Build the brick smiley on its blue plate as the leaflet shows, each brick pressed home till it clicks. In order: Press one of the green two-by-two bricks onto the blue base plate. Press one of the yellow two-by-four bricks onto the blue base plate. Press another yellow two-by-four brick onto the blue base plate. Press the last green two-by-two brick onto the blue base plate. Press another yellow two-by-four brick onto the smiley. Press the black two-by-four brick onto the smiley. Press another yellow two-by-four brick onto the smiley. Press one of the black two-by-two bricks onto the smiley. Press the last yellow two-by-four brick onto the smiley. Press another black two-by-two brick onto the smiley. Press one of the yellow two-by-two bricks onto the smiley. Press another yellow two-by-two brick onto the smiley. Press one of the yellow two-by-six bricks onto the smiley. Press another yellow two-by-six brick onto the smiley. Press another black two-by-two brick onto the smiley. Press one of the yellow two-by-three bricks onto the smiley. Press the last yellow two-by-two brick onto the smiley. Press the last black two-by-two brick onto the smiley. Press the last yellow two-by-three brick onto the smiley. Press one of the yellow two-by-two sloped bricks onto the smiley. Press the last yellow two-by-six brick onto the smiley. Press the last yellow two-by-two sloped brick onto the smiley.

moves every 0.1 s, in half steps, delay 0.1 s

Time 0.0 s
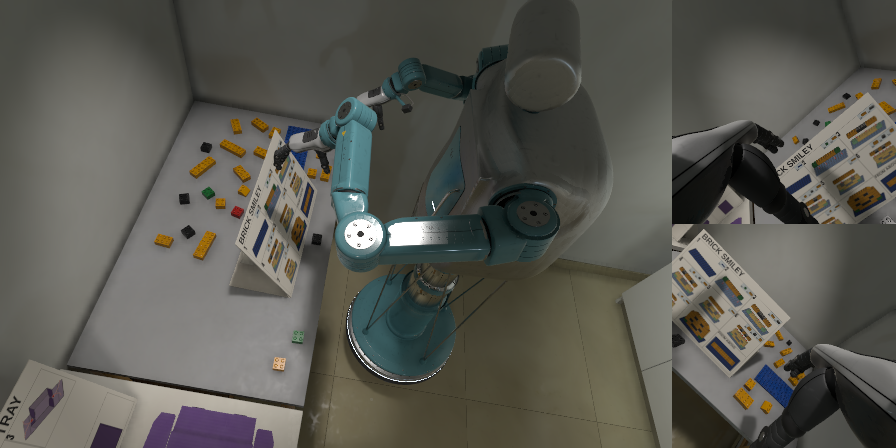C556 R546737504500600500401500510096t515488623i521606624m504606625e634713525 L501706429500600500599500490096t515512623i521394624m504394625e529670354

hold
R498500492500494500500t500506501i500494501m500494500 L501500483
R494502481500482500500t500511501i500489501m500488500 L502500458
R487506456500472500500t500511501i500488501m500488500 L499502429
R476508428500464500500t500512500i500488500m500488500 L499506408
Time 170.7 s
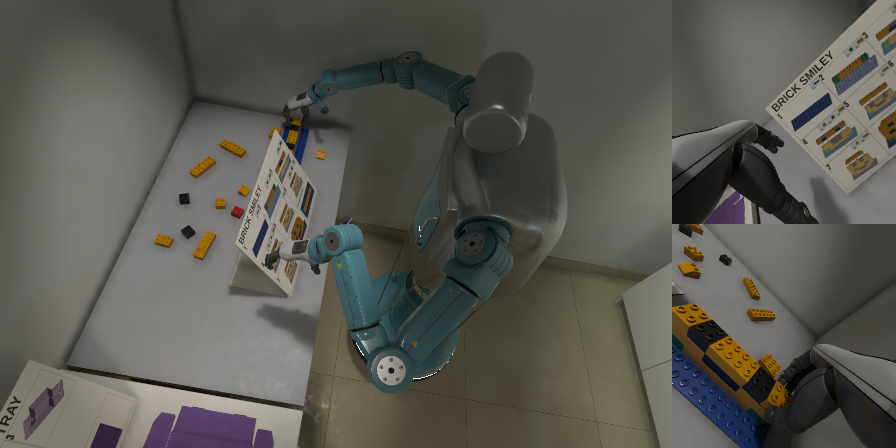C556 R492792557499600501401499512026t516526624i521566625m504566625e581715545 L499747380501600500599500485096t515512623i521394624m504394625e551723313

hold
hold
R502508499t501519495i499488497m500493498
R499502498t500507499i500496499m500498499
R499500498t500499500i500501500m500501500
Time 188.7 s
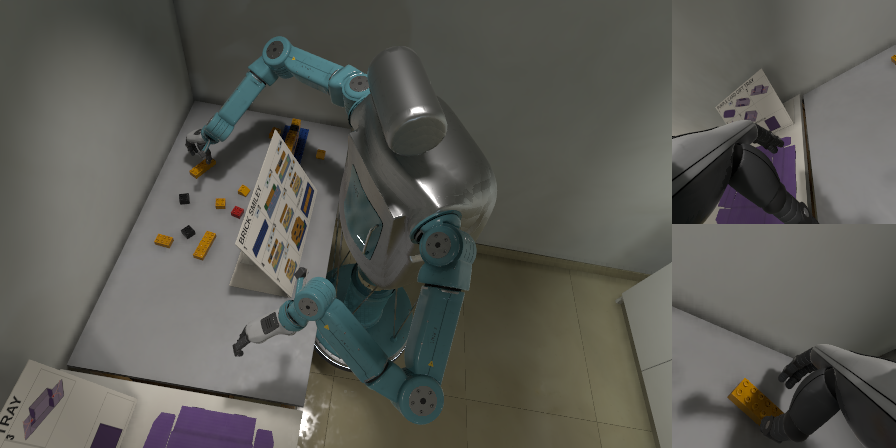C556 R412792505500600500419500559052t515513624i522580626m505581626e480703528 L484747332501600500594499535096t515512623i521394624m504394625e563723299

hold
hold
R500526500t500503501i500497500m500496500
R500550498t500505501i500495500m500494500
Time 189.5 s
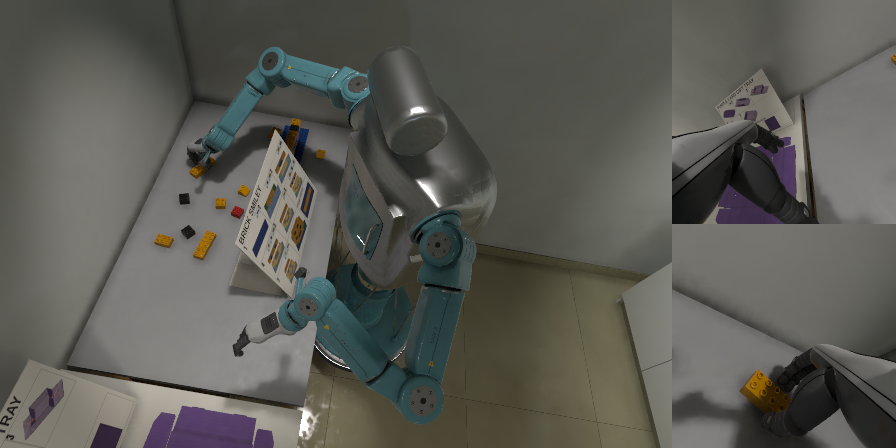C556 R412802505500600500420500559040t515519625i521573626m505573626e478708524 L485747332501600500594499535096t515512623i521394624m504394625e563723299

Rt500505500i500494500m499494500
Rt500505500i500494500m499494500
Rt500505500i500494500m500494500
Rt500502499i500498499m500498499
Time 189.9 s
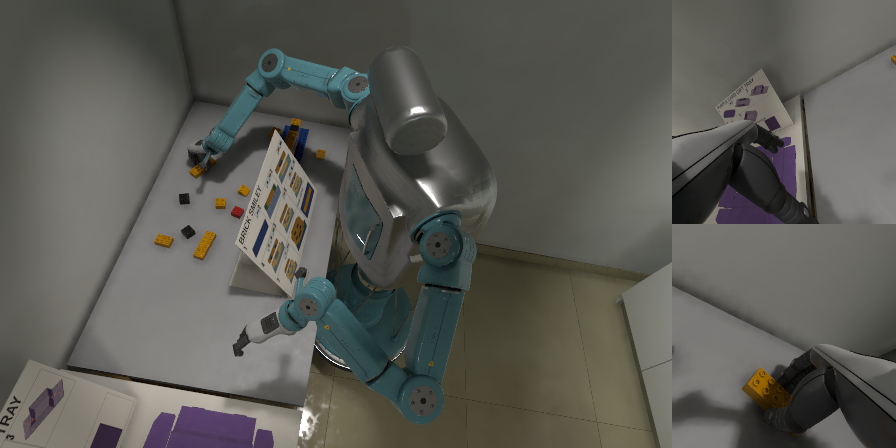C556 R412803505500600500420500559029t515523625i522567626m504567626e478709523 L485747332500600500594499535096t515512623i521394624m504394625e563723299

Rt500509498i499495498m500498498
Rt501515496i499492497m500496497
Rt501518495i499490497m500495498
hold
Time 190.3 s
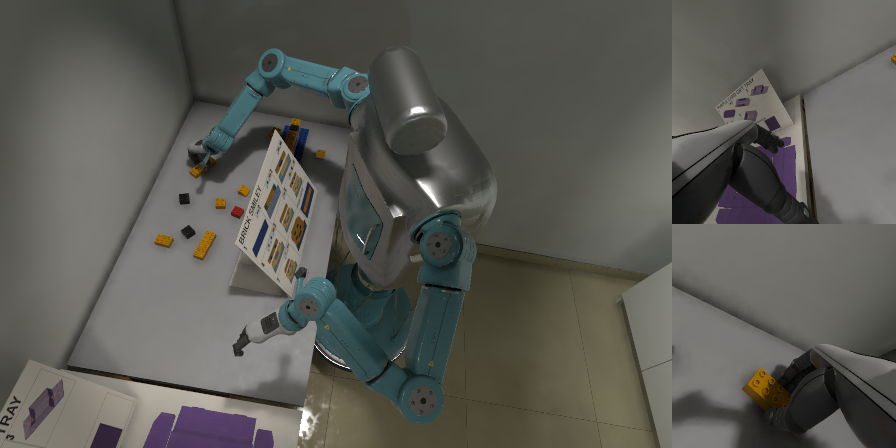C556 R412803505500600500420500559027t515524624i521566625m504566625e478709523 L485747332500600500594499535096t515512623i521394624m504394625e563723299

Rm501494498
R500486500t501516496
R498462500
R495450495500496502500
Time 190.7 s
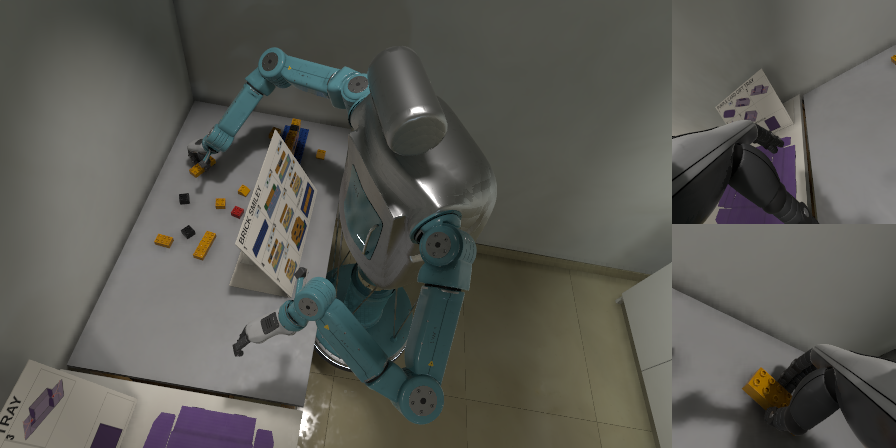C556 R412801505500600500420500559027t515525624i521566625m504566625e478708523 L484747332501600500594499535096t515512623i521394624m504394625e563723299

R489452484500488500500
R478460464500480500500e492480497
R468468442500474500500e481486480
R461476430500472500500e475492469
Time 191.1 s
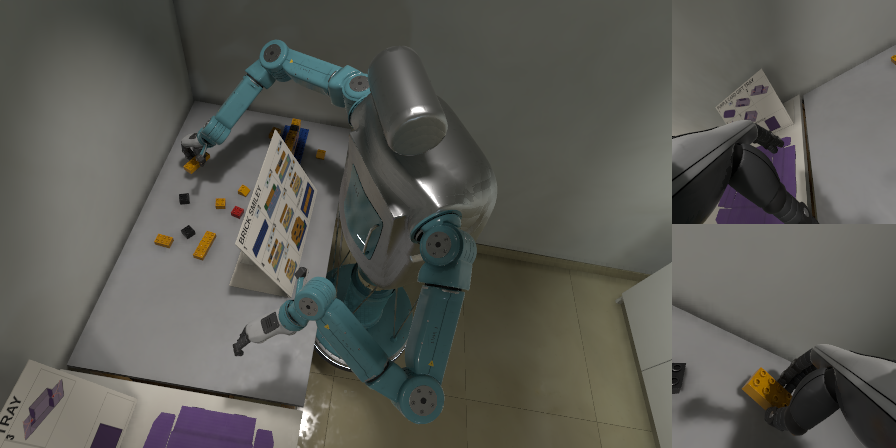C556 R408792499499600500414499551027t515525624i521566625m505566625e478704526 L485747332500600500594499535096t515512623i521394624m504394625e563723299

R459482430500472498500
R464486439500474500500
R472490450498478500500
R483496469500484500500
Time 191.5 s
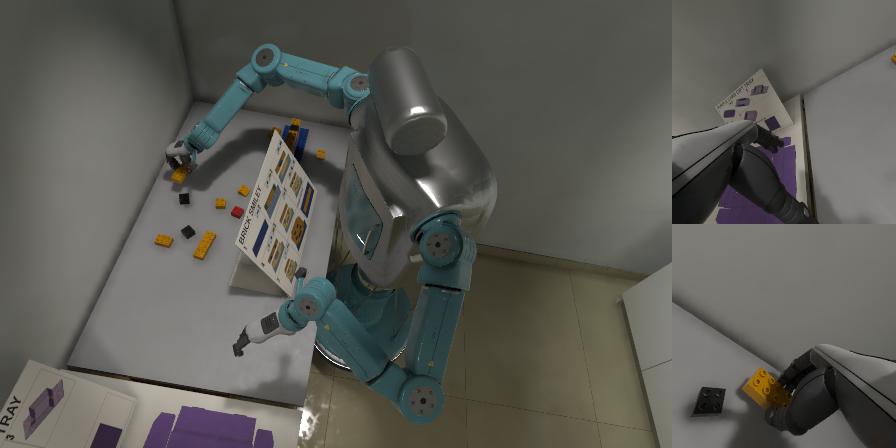C556 R400788486500600500406500533027t515525624i521566625m505566625e473703519 L485747332501600500593499535096t515512623i521394624m504394625e563723299

hold
R498500498
hold
R500500500
hold
Re505512505
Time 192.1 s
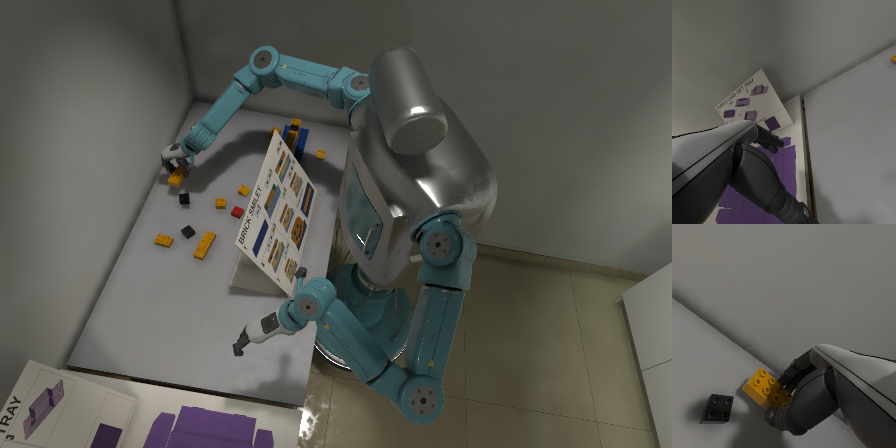C556 R399788483500600500404500528027t515525624i521566625m505566625e472703516 L485747332500600500594499535096t515512623i521394624m504394625e563723299

Re512524510
Re514530511
Re515532509
Re517532509
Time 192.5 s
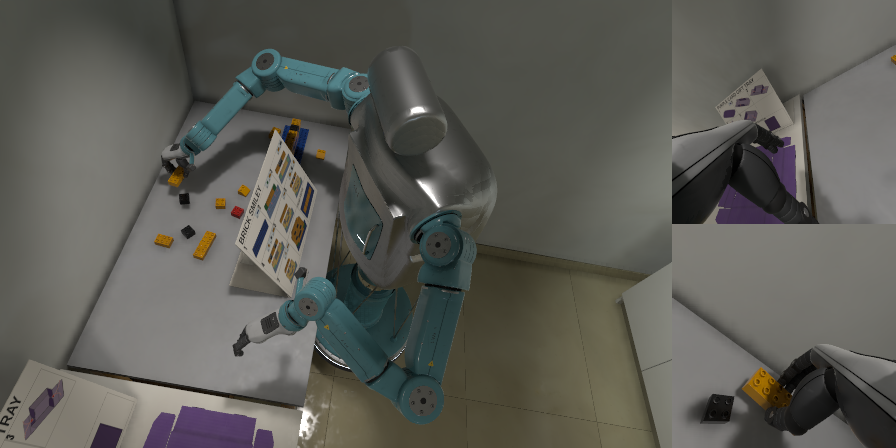C556 R399788483500600500404500528027t515525624i521566625m505566625e474707518 L485747332500600500594499535096t515512623i521394624m504394625e563723299

Re515532507
Re515532505
Re516532503
Re516532501
